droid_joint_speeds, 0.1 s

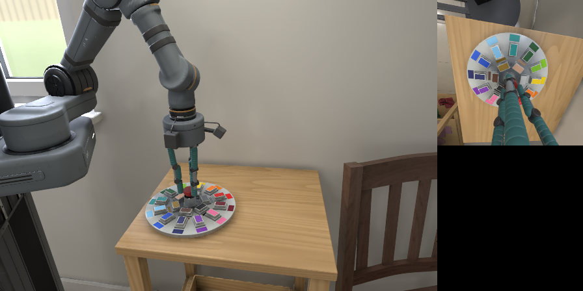R joints -64 100 34 118 -9 32 112, 393 -52 70, -1 0 -100, -40 92 1, 31. Torso joints 761. Base. Camera 307 -753 500, 22 89 -41, 97 -26 -4

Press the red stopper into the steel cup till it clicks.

[0.00, 0.00, 0.00, 0.00, 0.00, 0.00, 0.00, 0.82, 0.000, 0.000, 0.000, 0.00]
